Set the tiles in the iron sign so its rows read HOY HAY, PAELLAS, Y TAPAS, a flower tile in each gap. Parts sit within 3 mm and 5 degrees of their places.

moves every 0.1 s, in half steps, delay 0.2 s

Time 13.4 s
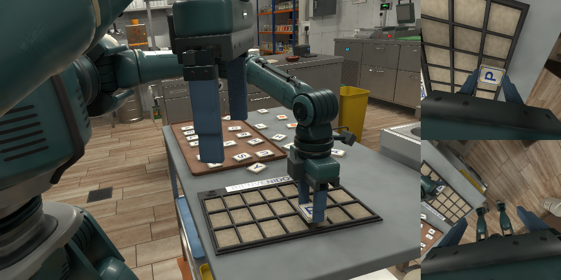C522 R502531323501600499471500404110e466509266 L543596378500600500516500401051e510525443

hold
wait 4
L509504505502498500500
L517510507502496498500
L513512506
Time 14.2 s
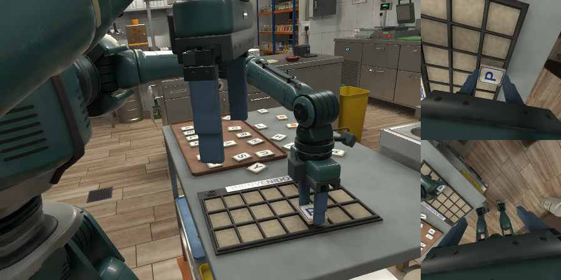C522 R502531323501600500471500404110e466509266 L543596378500600500516500401051e510525443

L504510501
L500508500
L500508500
L502508500
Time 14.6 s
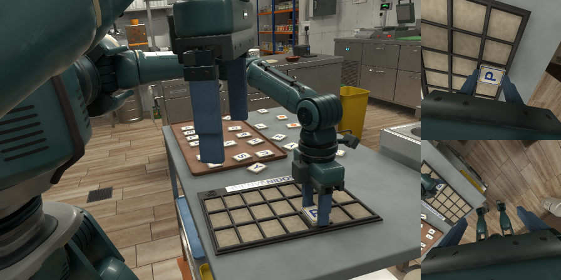C522 R502531323501600500471500404110e466509266 L545599379501600501518501402051e510526443

L500506500
hold
hold
L500504500500500502515
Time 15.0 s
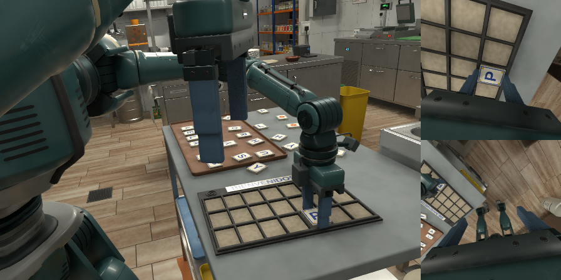C522 R502531323501600500471500404110e466509266 L546600379501600500518500402051e510527443

L500504500500500502508
L500504498500500500500
Le503492493
L500498500
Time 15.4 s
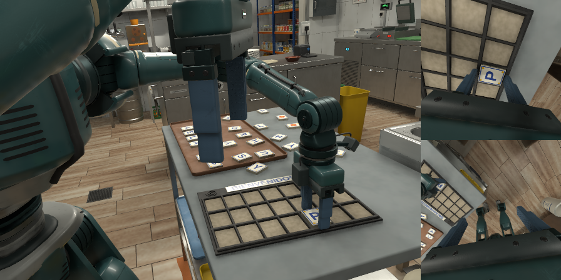C522 R502531324501600500471500404110e466509266 L545600379500600500518500402058e510527443

L500486500
L499476504
L496468515500502500500
L489470530500506500500
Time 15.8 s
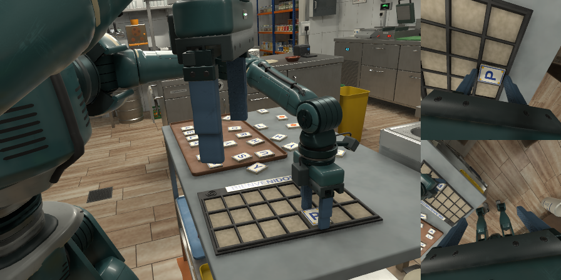C522 R502531323501600500471500404110e466509266 L545598379501600500518500402059e510525443

L482474550500508500500
L475484569500512500500
L470490588500514500500
L464496603500516502500
